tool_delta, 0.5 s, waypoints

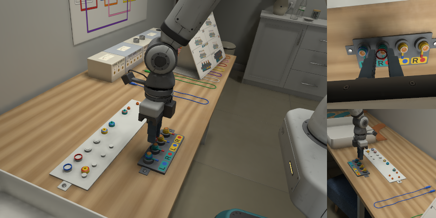R 13 401 513, 0 100 0, 37 0 93, 19. Base. Camera 464, 5 52 85, 100 -10 0

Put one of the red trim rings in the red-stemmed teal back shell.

R495502506500500500496 B500500500
